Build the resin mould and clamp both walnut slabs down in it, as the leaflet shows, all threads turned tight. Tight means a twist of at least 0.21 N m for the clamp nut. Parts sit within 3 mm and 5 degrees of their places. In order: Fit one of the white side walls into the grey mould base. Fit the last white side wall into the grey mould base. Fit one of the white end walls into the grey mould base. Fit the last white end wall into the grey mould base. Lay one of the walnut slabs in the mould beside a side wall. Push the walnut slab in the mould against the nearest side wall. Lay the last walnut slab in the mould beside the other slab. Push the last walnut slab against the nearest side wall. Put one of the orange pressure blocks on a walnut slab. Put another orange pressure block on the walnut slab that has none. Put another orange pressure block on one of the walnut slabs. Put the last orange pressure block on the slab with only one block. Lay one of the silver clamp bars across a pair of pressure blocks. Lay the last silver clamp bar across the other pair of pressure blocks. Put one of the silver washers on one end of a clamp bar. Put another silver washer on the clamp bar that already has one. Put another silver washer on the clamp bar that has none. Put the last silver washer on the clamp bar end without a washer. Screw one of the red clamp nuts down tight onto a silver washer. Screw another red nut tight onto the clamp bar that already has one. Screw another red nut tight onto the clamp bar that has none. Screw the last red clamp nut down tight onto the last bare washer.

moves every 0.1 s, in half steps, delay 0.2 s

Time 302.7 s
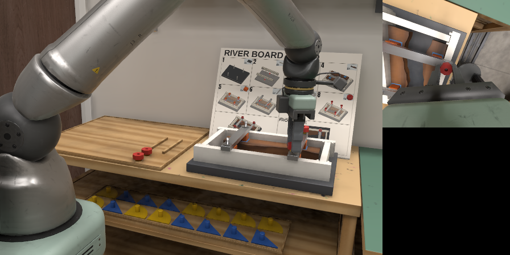C516 R560571465500600500501500400028e500476407

R500502500500594500500
R500502500500612500500
R500502500500616500500e486490524
R500502500500616500500
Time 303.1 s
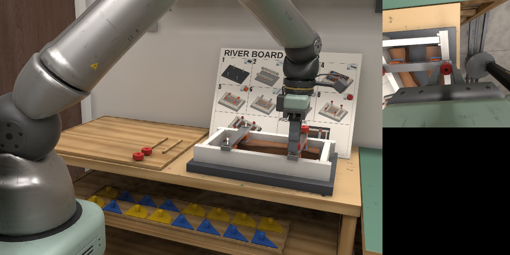C516 R560571465500600500454500411028e498474410

R498502499500616500500
R498502499500616500500
R498502499500616500500
R498502499500616500500
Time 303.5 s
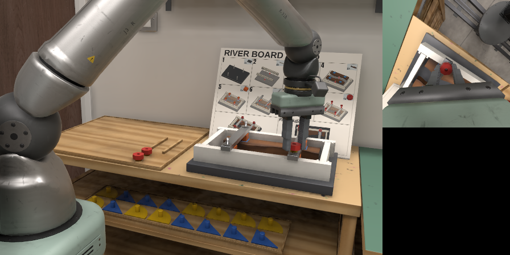C516 R560571465500600500402500481028e495472417

R498502499500614500500
R498502499500614500500
R496502498500616500500
R496502498500616500500e489498521
